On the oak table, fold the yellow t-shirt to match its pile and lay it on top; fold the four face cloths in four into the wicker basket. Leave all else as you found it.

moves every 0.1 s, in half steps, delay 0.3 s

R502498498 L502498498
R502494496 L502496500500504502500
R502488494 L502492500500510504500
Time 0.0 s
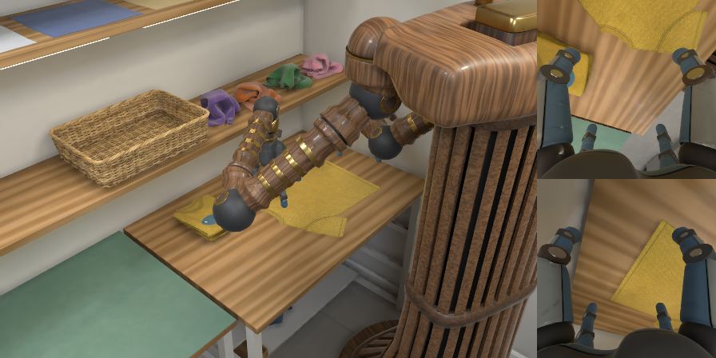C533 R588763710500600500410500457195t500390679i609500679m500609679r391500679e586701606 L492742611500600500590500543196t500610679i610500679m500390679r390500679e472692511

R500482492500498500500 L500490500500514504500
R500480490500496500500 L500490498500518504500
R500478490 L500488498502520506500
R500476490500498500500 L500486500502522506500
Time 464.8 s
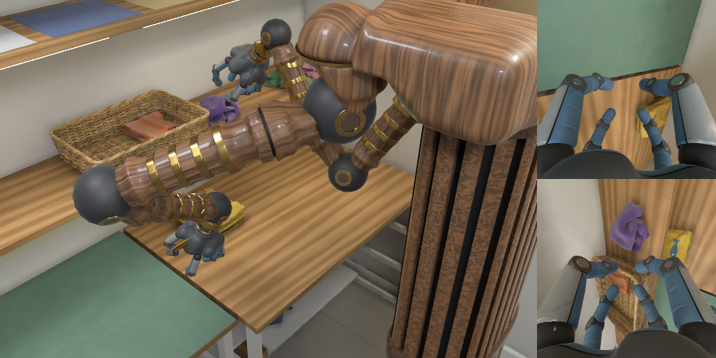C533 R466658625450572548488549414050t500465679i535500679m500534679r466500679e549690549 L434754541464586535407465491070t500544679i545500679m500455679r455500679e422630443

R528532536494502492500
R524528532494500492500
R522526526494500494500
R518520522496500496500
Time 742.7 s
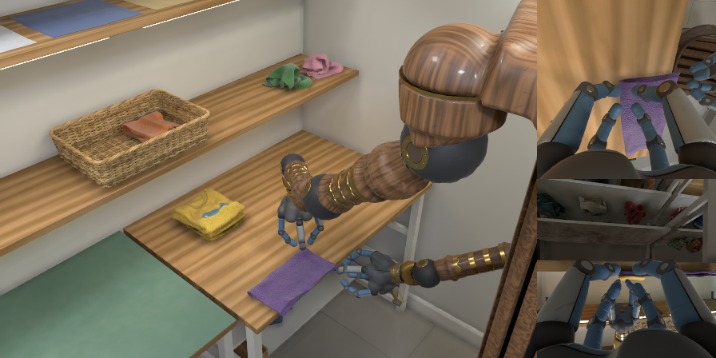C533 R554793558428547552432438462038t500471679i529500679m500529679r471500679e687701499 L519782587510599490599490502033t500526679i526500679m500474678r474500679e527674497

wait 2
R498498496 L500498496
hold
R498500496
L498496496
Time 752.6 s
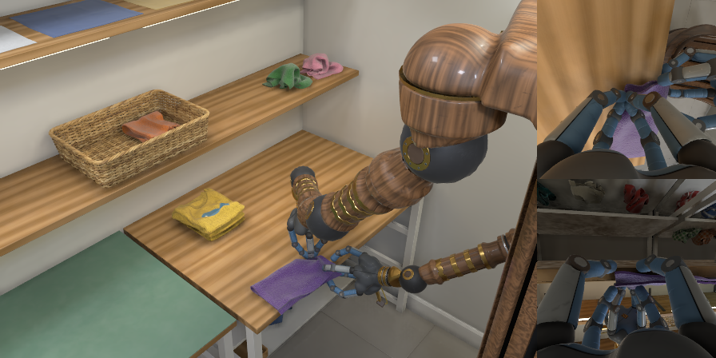C533 R544797565425538554437434459054t500463679i537500679m500537679r461500679e676705509 L526789579510599490599490502002t500508679i511499679m500487680r491498675e529682488

R500494498t500505500i495500500m500495500r504500500
R500494498t500505500i495500500m500495500r504500500
R500494498t500505500i495500500m500495500r504500500
Rt500505500i495500500m500494500r504500500
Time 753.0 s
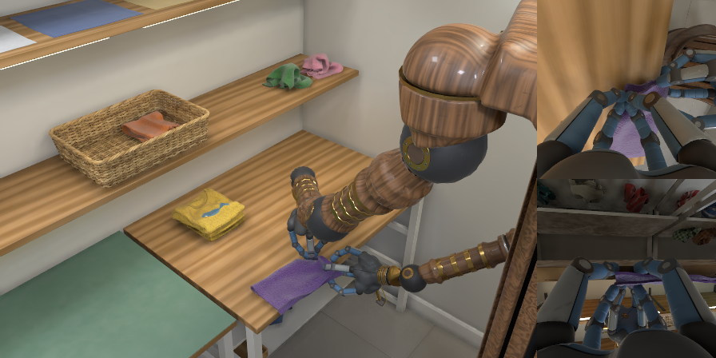C533 R544796565425537554437434459042t500470679i531500679m500531679r466500679e676705509 L526789578510599490599490502002t500508679i511499679m500487680r491498675e529683488

R500496498t500505500i495500500m500494500r505500500
R500494498t500505500i494500500m500494500r505500500
Rt500505500i494500500m500494500r505500500
R500496500t500505500i494500500m500494500r505500500
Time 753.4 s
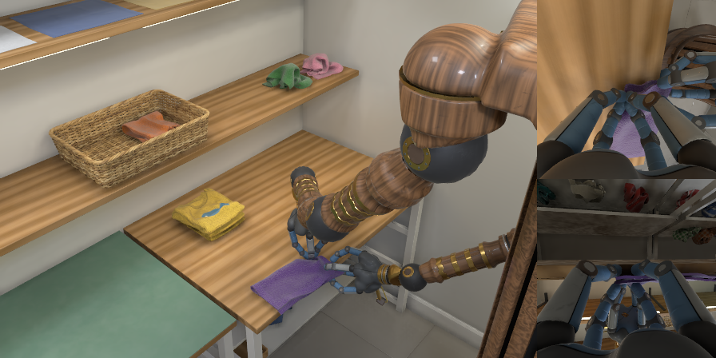C533 R544795565425538554437434459031t500475679i525500679m500525679r470500679e677705509 L526789578510599490599490502002t500508679i511499679m500487680r491498675e529682488

R498496500t500506499i494500499m500493499r505500500
Rt500506499i494500499m500493499r505500500
Rt500506500i494501500m500492499r505500500
Rt500505500i494501500m501492499r506500500
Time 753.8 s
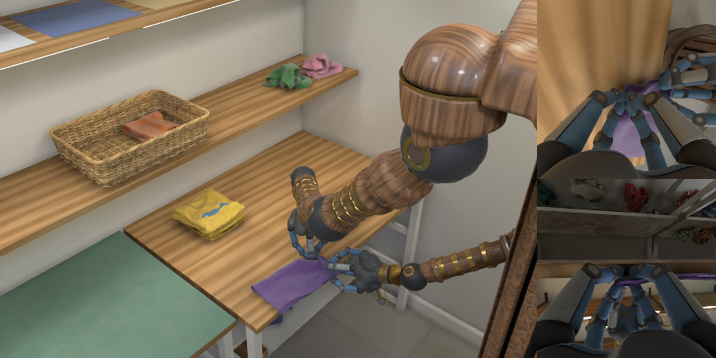C533 R544795565425538554437434459020t500480680i519500680m500520680r476500679e677705508 L526789578510599490599490502002t500508679i511499679m500487680r491498675e529682488

Rt500506499i493501499m501496498r507500499
Rt500508498i491501498r508500498
Rt500508498i495501498r504500498
Rt500508499
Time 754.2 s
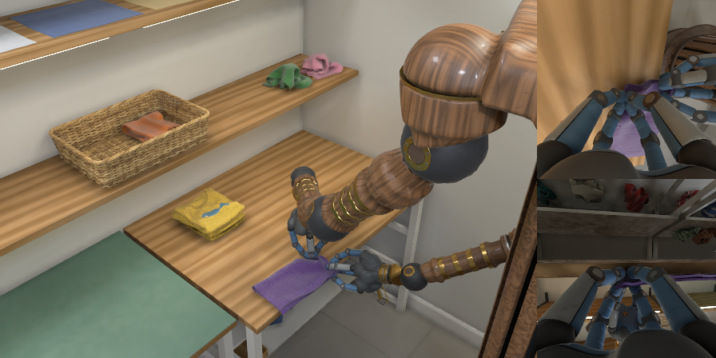C533 R544795565425538555437434459014t500484680i516499681m499517682r479500681e678705508 L526789578510599490599490502002t500508679i511499679m500487680r491498675e529682488

Rt500508499
Rt500509499i497501498
Rt500510498i495501497m502494497r506498497
Rt500518489i477501487m502476487r523498488
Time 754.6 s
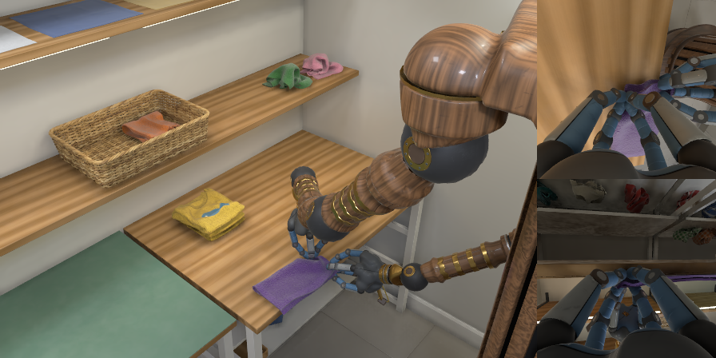C533 R545795565425538555437434459011t500488681i514499681m498519681r479501681e678705508 L526789578510599490599490502002t500508679i511499679m500487680r491498675e529682488

Rt500529479i461501473m502461473r539498474
Rt500536471i452501460m502451461r548498462
Rt500535473m502453462 L498500498
Rr546498464
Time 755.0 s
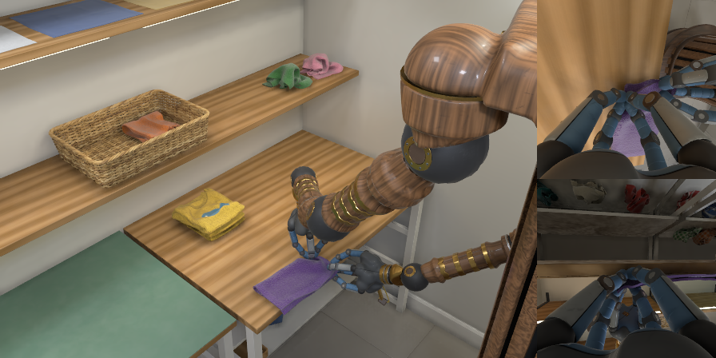C533 R545795565426538555436434459005t500492682i513498680m498517680r480502680e678705508 L526789578510599490599490502002t500508679i511499679m500487680r491498675e529682488

Ri453502461 L500498498
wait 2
R490490500506496498500 L498492496502506500500
R490482498510494494500 L496486494502512500500
R490478498512492492500 L498482494502516498500
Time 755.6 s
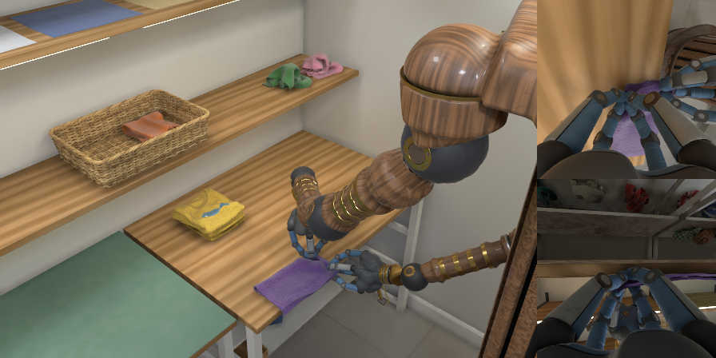C533 R545795565425538555437434459003t500493680i512498680m498515680r482502679e678705508 L526789578510599490599490502002t500508680i511499679m500487680r491498675e529682488

R492482494514492490500t500531476i456502464m502456465r543498467e500500482 L498482494502518498500
R496482492514492490500t500529479i459502469m502460470r540498472e502498480 L496482494502518498500
R498480492516492490500t500523484i466502477m502467478r533498479 L496480494502520498500
R496480490516490490500t500518489i474502484m502475485r525498486 L494480494502522498500
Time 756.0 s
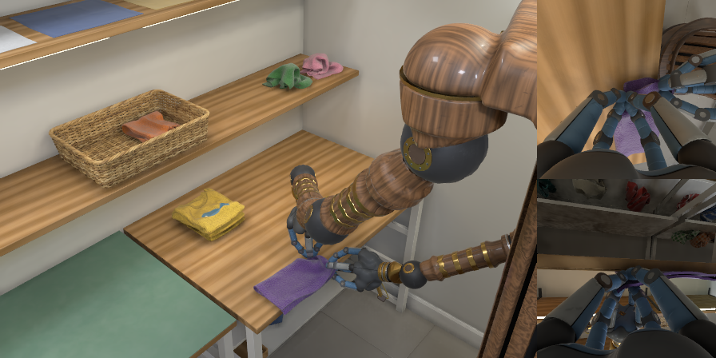C533 R543792565425538554436439453002t500493680i512498680m498515680r482502679e678704507 L526787578510599490599490494002t500508679i511499679m499487680r491498675e527683486

R496480490516490490500 L494480492502522498500
R494478490516490488500 L494480492502522498500
R494478490518490486500 L492480490502524498500
R492478488518490486500 L492480490502526496500e482496494
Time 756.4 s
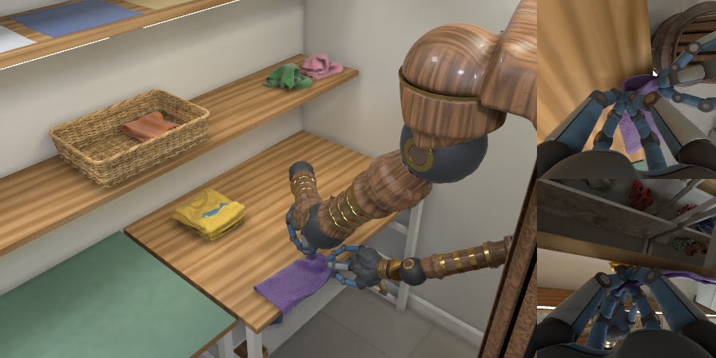C533 R542788564425538553435451443003t500492680i513498680m498515680r481502680e679704503 L524783577510599491597488479002t500508679i511499679m499487680r491498675e526684484

R492478486518488488500 L492480490502526496500
R490478486520488488500 L490478488502528498500
R490478488522488486500 L490478488502528498500
R488476488522488484500 L488480488502528496500
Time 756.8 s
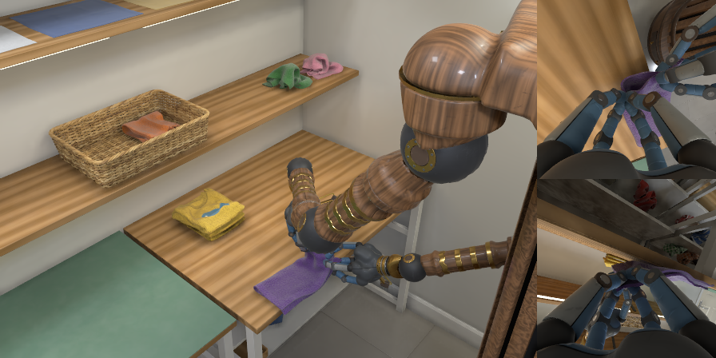C533 R541784562424539553435466432004t500492680i513498680m498516680r481501680e680703498 L523779576510599491591487461002t500508679i511499679m499487680r491498676e523685481

R486478486522488484500 L486480486502530496500
R484478484522486484500 L488480486502532498500
R484480482522486484500 L486480486504532498500
R484480482524486484500 L486482484504532496500
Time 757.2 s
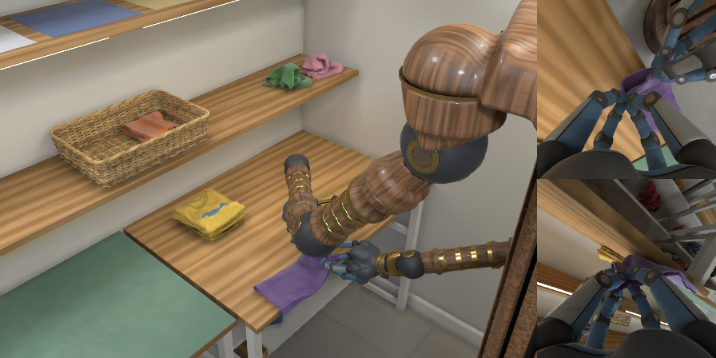C533 R539779559424539551439484422004t500492680i513498680m498516680r481501680e680703495 L520774574510599490580486442002t500508679i510498679m499487680r491499676e520685478

R484480482524484484500 L484482482502532496500
R482480482524484484500 L484482484502532496500
R480482482524484484500 L482484484502534496500e478494490
R480484480526484482500 L482486482504534498500e476494488
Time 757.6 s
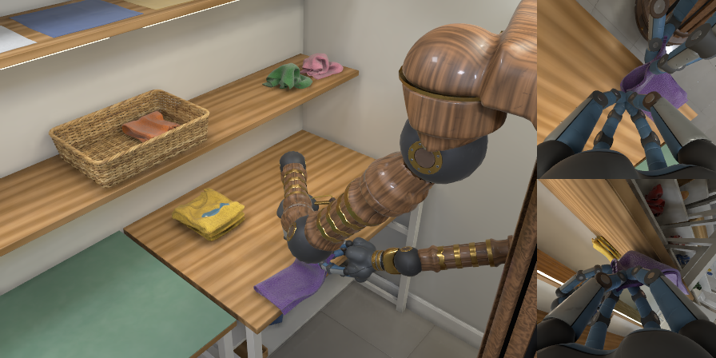C533 R535775556424540550447505415004t500492680i513499680m497515680r481501680e681703497 L517770571510599491563487424002t500508679i510498679m498487680r491499676e517686474

R482486480524486484500 L482486482504532498500
R490490486514492490500 L490492488502520498500
R498496494
hold
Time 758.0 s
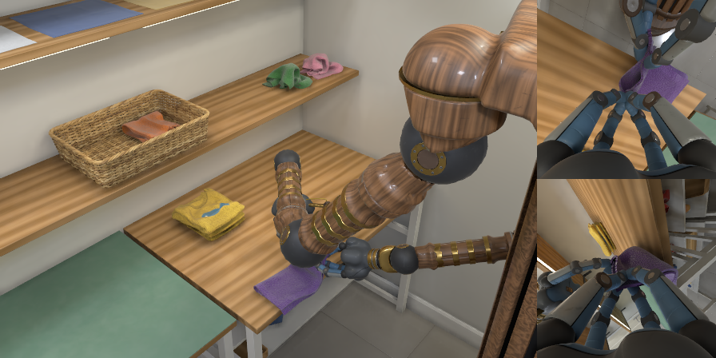C533 R531771552423541548460527413003t500492680i513499680m497515680r481501680e680704501 L513767567510599491541487410002t500508679i510498679m498487680r491499676e513686470

hold
hold
hold
L502498498
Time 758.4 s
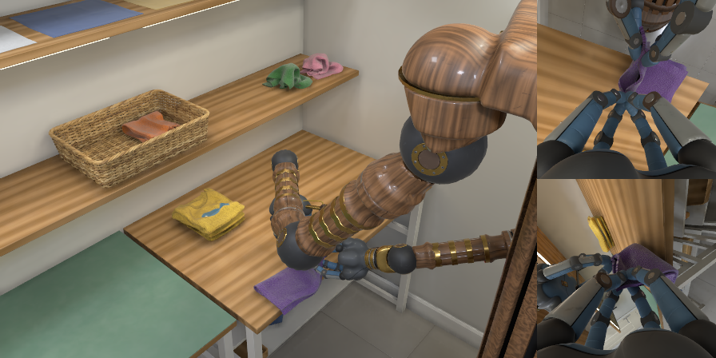C533 R529770550423542548464535413003t500492680i513499680m497515680r481501680e680704502 L512766566510599491533488406002t500508679i510498679m498487680r491499676e512686469

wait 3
R492494490512492492500 L492494492502516498500
R482490480524486486500 L484490484502530496500
R478490476526484482500 L480490480504536496500
R478490476526484482500 L480492480504536496500
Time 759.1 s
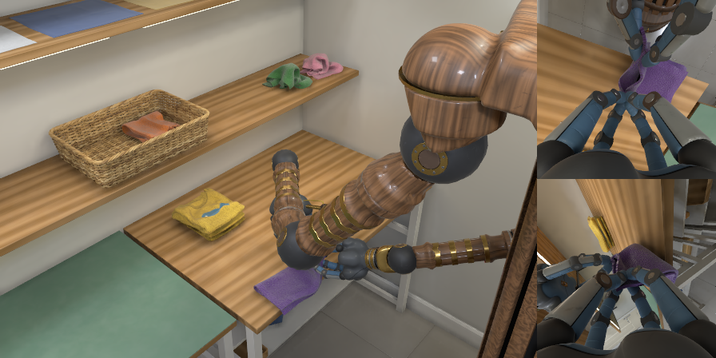C533 R529770550423542548465536413003t500492680i513499680m497515680r481501680e680704502 L512766566510599490531488406002t500508679i510497679m498487680r491499676e512686469

R478492478526482484500 L480494480504536498500
R478496478526482484500 L480496480504536498500
R480496478526484482500 L480500482502536496500
R480496478526484484500 L480500482502536496500
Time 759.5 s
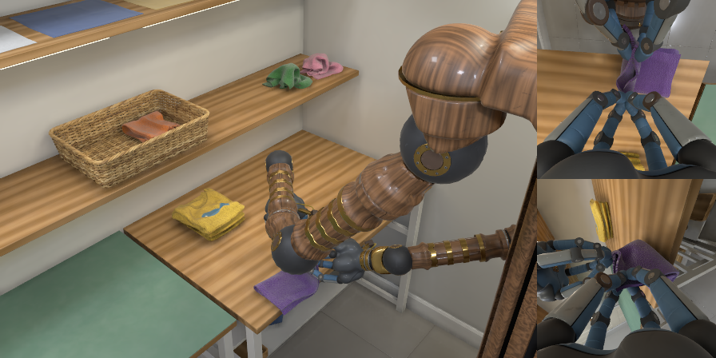C533 R524768545422542547482556419003t500493680i513499680m496515680r481501680e677705506 L507765562510599490504490401001t500508679i510497679m497487680r491499676e509686466

R480500480526484484500 L482500482504534496500
R480502480526484484500 L482504482504534496500
R480502478524482484500 L482506482504534498500e480492490
R482504480524482484500 L482506482504534498500
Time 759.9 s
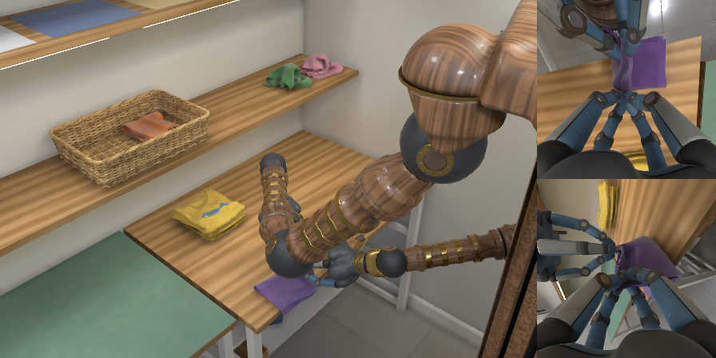C533 R519768541422543545500572431003t500493680i513499680m496515680r481500680e674706508 L503765558510599490477493403001t500508679i510497679m497487680r491499676e505685462

R484506482524484486500 L484506484502534496500
R484508482524484486500 L486508486502532496500
R484510482524484486500 L486510486504532498500
R486510484524484486500 L486512486504532498500
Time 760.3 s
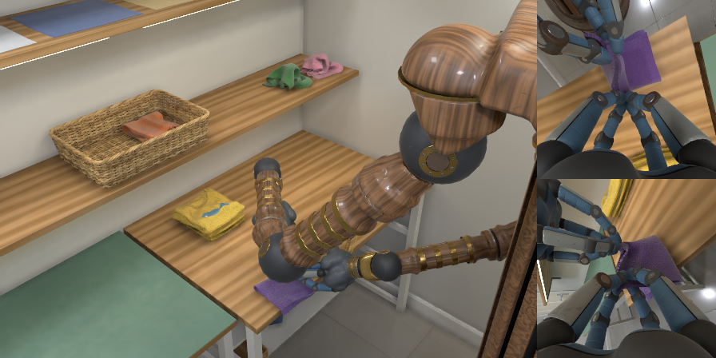C533 R514769537422544544517583447003t500493680i513499680m495515680r481500680e670707510 L499766555510599490452496412001t500508679i509497678m496487680r491499676e502685458

R488510484522486486500 L488512486504532498500
R488512484522486486500 L488512488504530498500
R488512486522484488500 L490512488502528496500i459504464
R490512488520484488500t500519488i471500482m505473483r528500483 L492514490502528496500
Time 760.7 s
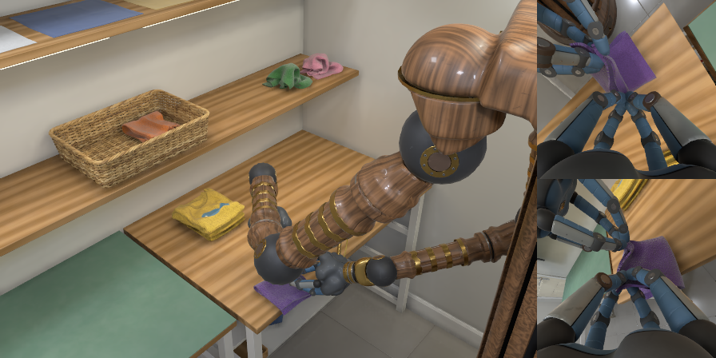C533 R511771534421544543532589466002t500493680i512500680m495515680r481500680e666707511 L495769552510599490431500427001t500508679i509496678m496487680r491500676e500684456

R492514488520486488500t500522485i467500478m505469479r533500479 L490514492504528498500
R492514488520488488500t500525483i463500474m506465475r537500476 L492514492504526498500
R494514490518488488500t500528480i460500470m506461471r540501472 L492514492502526498500
R494514492518488490500t500527481i461500471m506462472 L494514492502524498500i463504467
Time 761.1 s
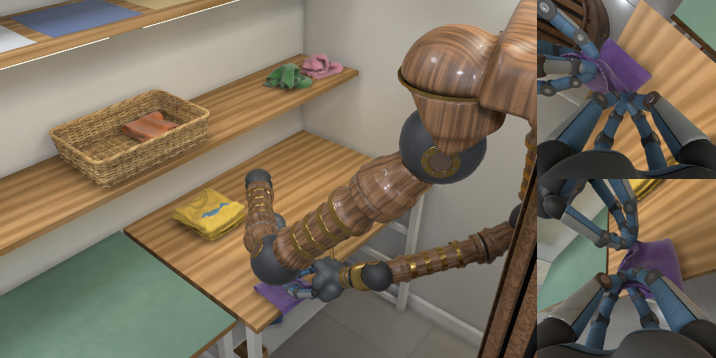C533 R508774531421545541543589485002t500493680i512500680m494515680r481499680e662708512 L493773550510599490417503444001t500508679i509496678m496488680r491500676e498683455

R494514494518488490500t500521486i468500479m506470480r532501480 L494514492504522498500e490492500
R494514494516488490500t500517489i474500484m506476485r526501485 L496514492504522498500
R496512494516488492500 L496514494502522498500m504545461
R498514494516490492500 L498516494502520498500
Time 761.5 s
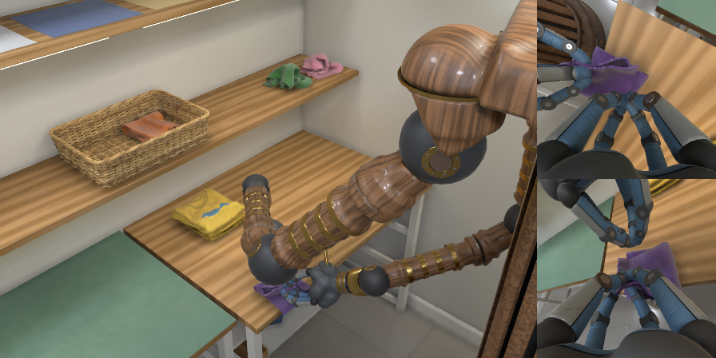C533 R506778529421546541551586502001t500493680i512500680m494514680r481499680e659708512 L491776548510599490408506461000t500508679i506496676m496489680r491500675e497682455

R498514496514490492500 L498514496502518500500
R498514496512490492500 L500512496502518500500t500473480i469504474m503539469r529500477
R498512496512492494500 L500512496502518498500t500478485i477504482m503531477r521499484
R498510496510494496500 L498512496502514498500t500485490i485505489m503523485r513499491
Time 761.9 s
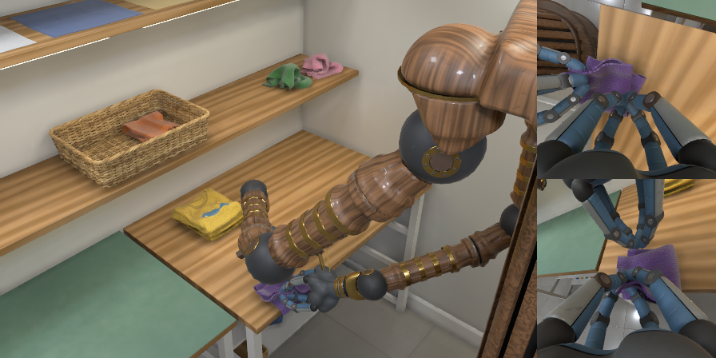C533 R504781528421546540556581517002t500493680i512500680m494515680r480499680e656709512 L489780547510599490403508477000t500508679i506496676m496489680r491500675e495681454

R500508498506496496500 L500506498502508500500t500491494i493505494m504514491r505498496
Lt500497498i502506500m504505497r497498502
Li501505500r497498502
Rt500519488i472500482m506473483r529501483 Lr497498501
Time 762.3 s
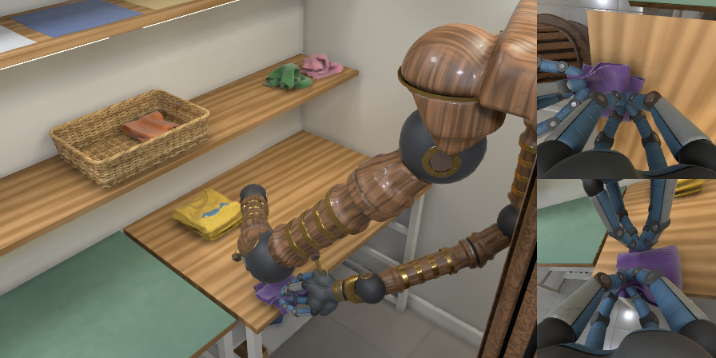C533 R504784527421547539558577526002t500493680i512500680m494515680r480499680e654709512 L489783546510599490401509489002t500509679i507497676m496488680r490500675e495681455

Rt500522485i468500478m506469479r533501479
Rt500525483i464500474m506465475r537501475 Lt500498499i501503502m502504499r497499502
R502498500t500528480i460500469m506461471r541501471 L502498500
Rt500530477i457500465m506458466r544501467 Li501503501r498499502
Rt500533475i453500461m506455462r547501463 Li499503500r501499500
R502498500 L504498500r502499500
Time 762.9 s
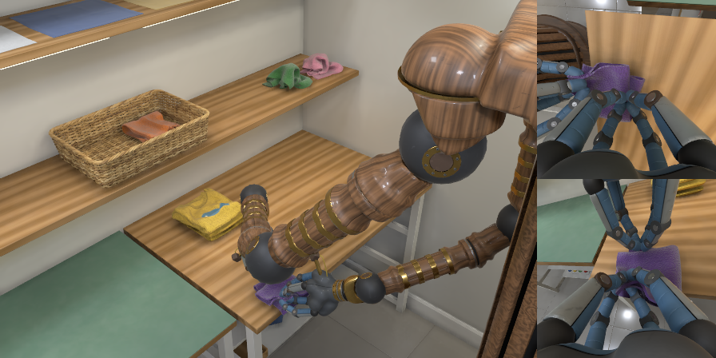C533 R504784527421547539559576527001t500494680i512500680m494514680r480499680e654709512 L489783546510599491401509489005t500511680i510499678m499487681r485499678e495681454

hold
Rt500528480i459500469m506461470r541501471 L502498500t500499498r502499500
Rt500522485i467500477m506468478r534501478 L500496498t500507499i508502500m501494499r497499500
Rt500517490i474500484m506476485r526501485 L496494494498502498500t500514500i514502500m501488499r491499500
Rt500520487i470500480m506471481r530501481 L494492490496504496500t500517500i519501500m501483499r486499500
Rt500523484i466500476m507467477r535501477 L492490488496504496500t500511499i513500500m501487499r489500500
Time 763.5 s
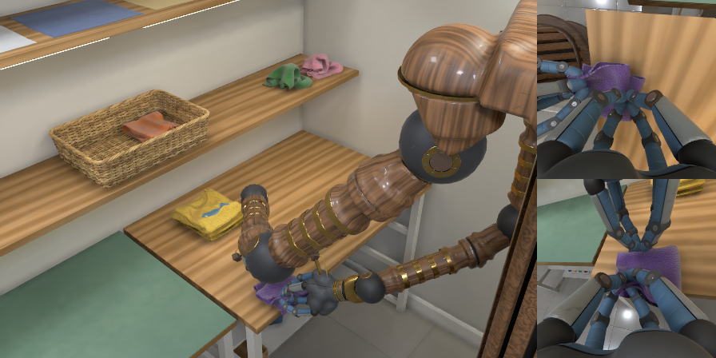C533 R504784527421547539559576527001t500494679i511500680m494514680r481499680e654709512 L489783547510599490401509489005t500512681i510500679m499488681r485498679e495681455

Rt500518489i473500483m507474484r528501484 L490490486496504496500t500504499m500493500
Rt500517489i474500484m507476485r526501485 L488492484496506494500m500498500r498501500
L490496482496506494500t500499499
L490500480496504494500t500499500i499499501m500501500r500502500
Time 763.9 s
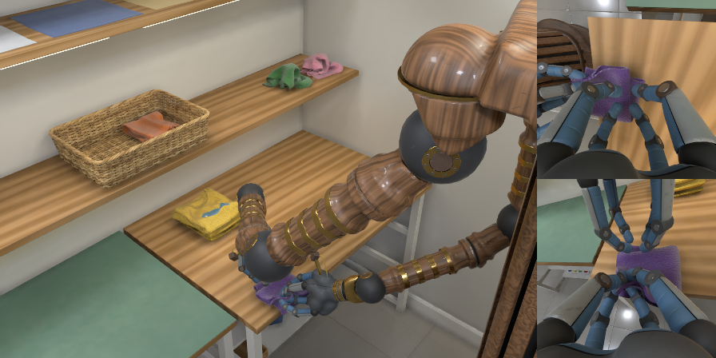C533 R504784527421547539559576527001t500493680i512500680m493514680r480499680e654709512 L488781545512599488401511491036t500529680i526501678m500474679r474497679e494680455

L492500480496504494500t500499500
L492502482494504494500r501501500
L492504484496502496500t500499500m500501500r501501500
L494504486496502496500t500499500
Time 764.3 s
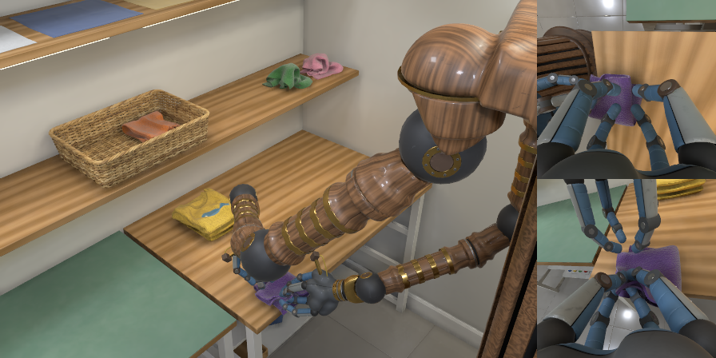C533 R504784527421547539559576527002t500493680i512500680m493515680r480499680e654709512 L485781541516598485401515495037t500528679i528501678m500472679r472498679e493679454

L498502488i499500500
L500500496
hold
hold
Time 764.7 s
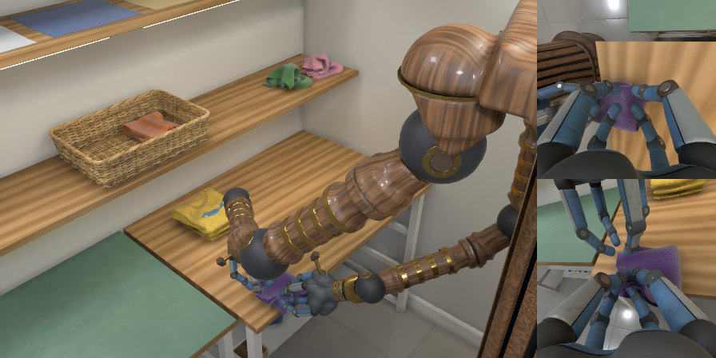C533 R504784527421547539559576527002t500493680i512500680m493515680r480499680e654709512 L483782537520596481402519496035t500527679i527500679m500473679r473500679e492678455

hold
L502502500
L504508500
L504514500
L504516500
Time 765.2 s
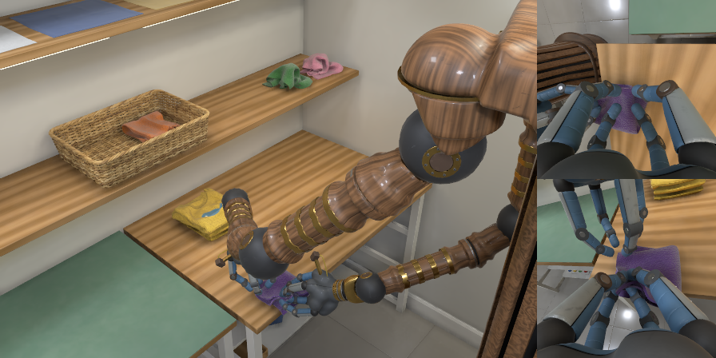C533 R504784527421547539559576527002t500493680i512500680m493515680r480499680e654709512 L483782537520596481402519496034t500527679i527500679m500473679r473500679e492678455

L504516500
L504516498
L504514500
L504510500
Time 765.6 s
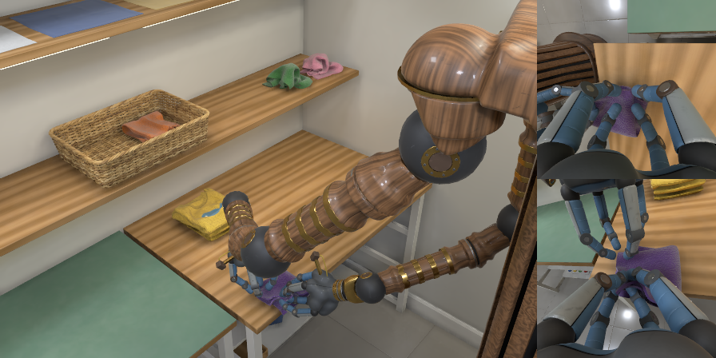C533 R504784527421547539559576527002t500493680i512500680m493515680r480499680e654709512 L483785537520596481402519496034t500527679i527500679m500473679r473500679e493679457

hold
hold
hold
L502500500t500497500i497500500m500503500r501500501
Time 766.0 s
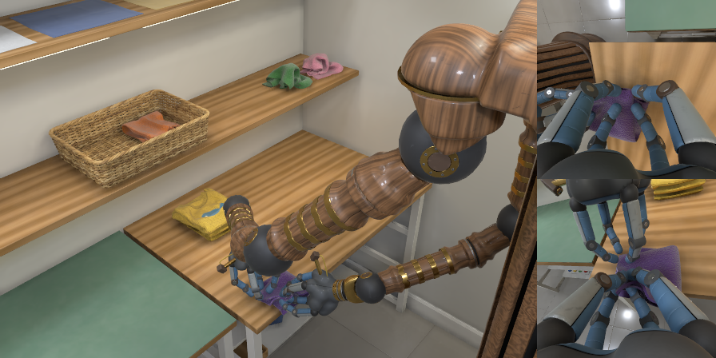C533 R504784527421547539559576527002t500493680i512500680m493515680r480499680e654709512 L484788537520596481402519496034t500527679i527500679m500473679r474500678e494679458

L500500502t500495500i494500500m500505500r504500501
L498500502t500495500
Lt500495500i494500500m499506500r505501500
L500500502t500495500i494500500m499506500r505501500
L500500502t500495500i494500500m499506500r505501500
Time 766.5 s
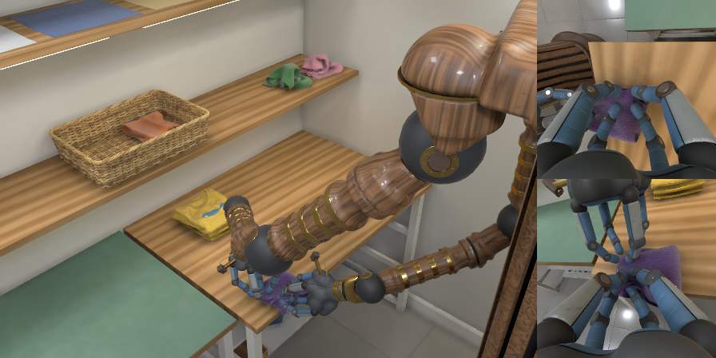C533 R504784527421547539559576527002t500493680i512500680m493515680r480499680e654709512 L483789537520596481402519496030t500524679i525500679m501475679r476499679e494679458

L498498502t500495500i493500499m499507499r505501500
Lt500495500i493500499m499508499r506500500
L500500502t500495500i493500499m499508498r506500499
L500500502t500495500i494500499m499509498r507500499
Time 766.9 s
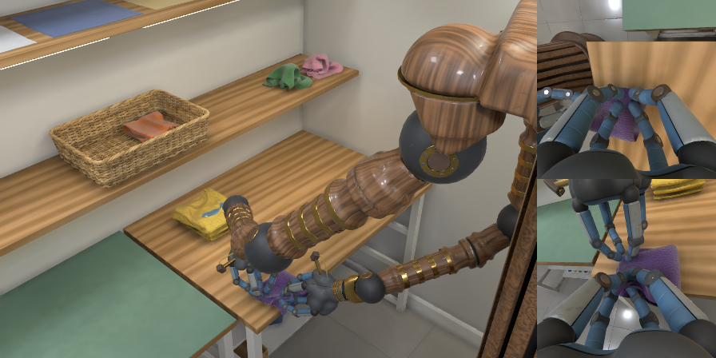C533 R504784527421547539559576527002t500493680i512500680m493515680r480499680e654709512 L483789538520596481402519496019t500518679i518500680m501480680r481500679e495678460

L498500502t500494500i494500500m498504498r508499499
Lt500494500i493500501m498503498
L498500500t500493499i491500501r509499499
Lt500491499i490501498r510500499
